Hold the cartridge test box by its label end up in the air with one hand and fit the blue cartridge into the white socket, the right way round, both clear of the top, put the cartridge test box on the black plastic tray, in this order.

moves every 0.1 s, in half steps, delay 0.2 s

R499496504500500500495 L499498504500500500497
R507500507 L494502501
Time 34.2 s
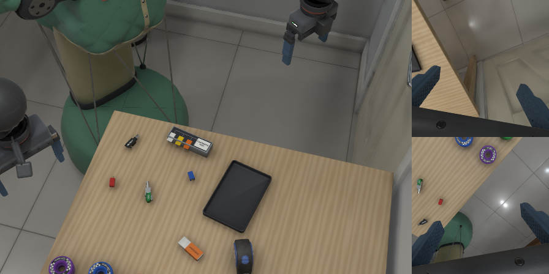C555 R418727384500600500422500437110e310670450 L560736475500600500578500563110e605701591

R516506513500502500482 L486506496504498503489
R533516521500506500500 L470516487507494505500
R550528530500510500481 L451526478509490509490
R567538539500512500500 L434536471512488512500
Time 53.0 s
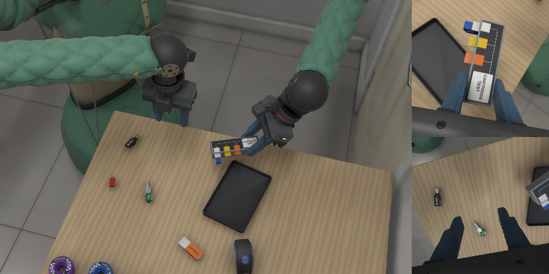C555 R482755437501600500596499472050e357684419 L526772429447584489479500598035e598720555

L493522456500448500500
L494528463500448502500
L496532471498452502500
L500536476498456500500e481474479
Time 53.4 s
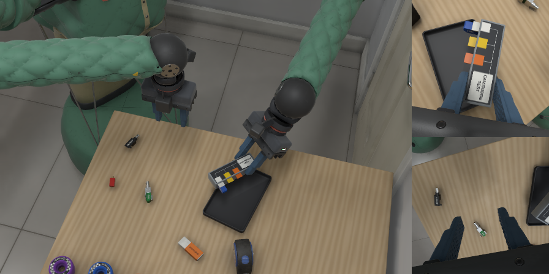C555 R482755437501600500596499472050e357683419 L524778419454584471445500584035e596715552

L501536482498462500500
L498532488498474500500
L499528494500484500500
L502522498500492500500
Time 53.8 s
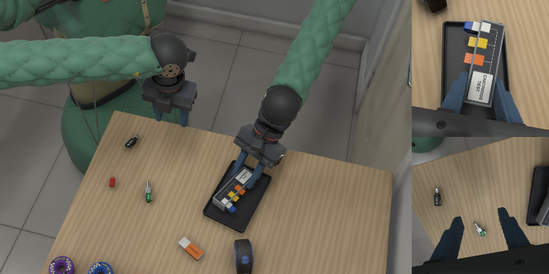C555 R482755437501600500596499472050e358684419 L524786413465584458423500564035e593709549

L502514502
L499506504
hold
hold
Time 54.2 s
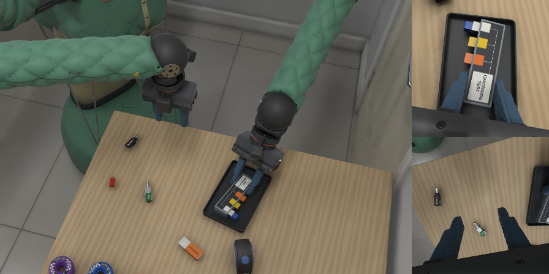C555 R482755437501600500596499472050e358684419 L524791412467584456420500560035e592708548

hold
L500498502
hold
L500498502500500500511
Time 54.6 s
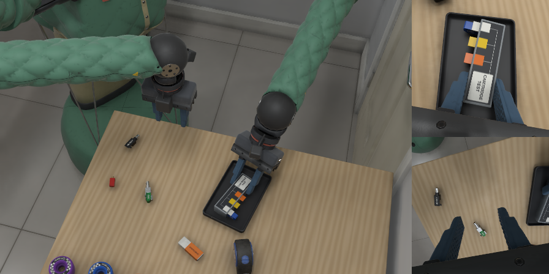C555 R482755437501600500596499472050e357684419 L524791412467584456420500560035e591708548

hold
hold
hold
L499492504
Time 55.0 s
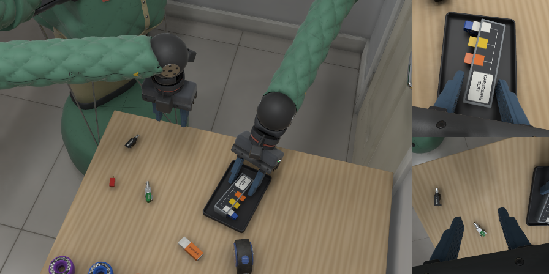C555 R482755437501600500596499472050e358684419 L524791412467584456420500560046e591708547

L501486504
L503476507
L503464507
L505446509500500500508e501490506
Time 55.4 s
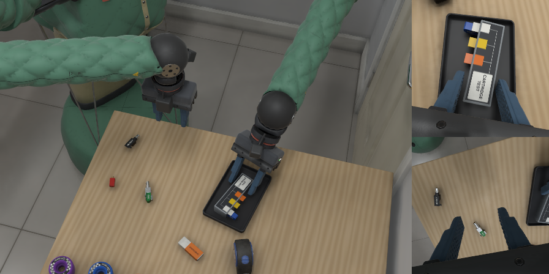C555 R482755437501600500596499472050e358684419 L524790413467584456420500560046e591708548

L506434511e500482510
L508428513500500500519e500480512
L506428513
L504440511500500500505
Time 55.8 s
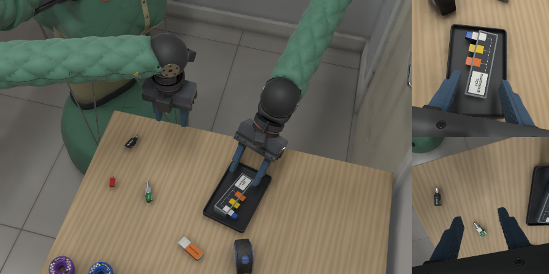C555 R482755437501600500596499472050e358683419 L525779414467584456420500560064e592703551

L505458507
L503476505
L501488504
hold
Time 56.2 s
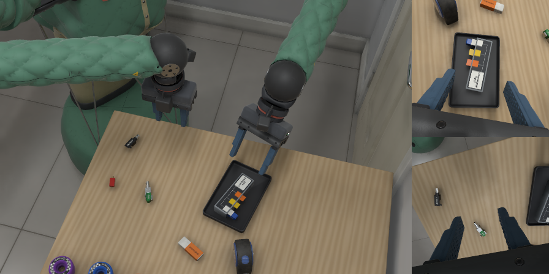C555 R482755437501600500596499472050e358683419 L526768416467584456420500560070e592699555

hold
hold
hold
hold
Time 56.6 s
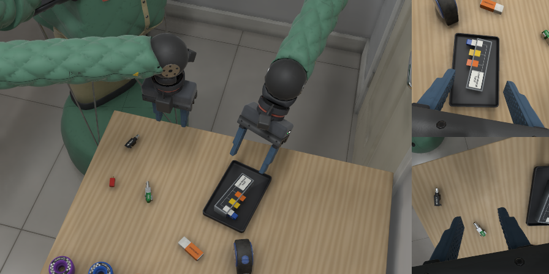C555 R482755437501600500596499472050e358683419 L526768416467584456420500560070e592698555

hold
hold
hold
hold
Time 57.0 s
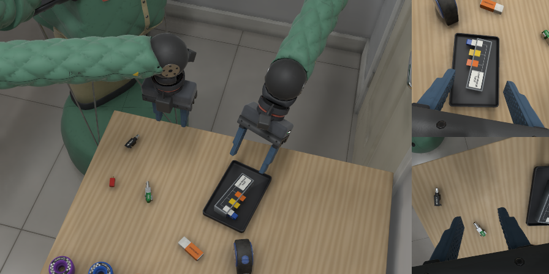C555 R482755437501600500596499472050e358683419 L526768416467584456420500560070e592698555

hold
hold
hold
hold
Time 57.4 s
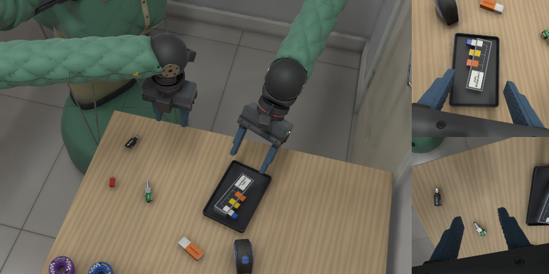C555 R482755437501600500596499472050e358683419 L526768416467584456420500560070e592698555

hold
hold
hold
hold
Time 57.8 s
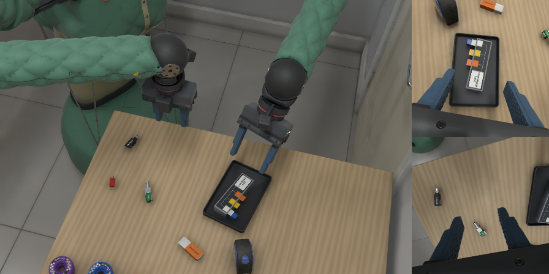C555 R482755437501600500596499472050e358683419 L526768416467584456420500560070e592698555

done
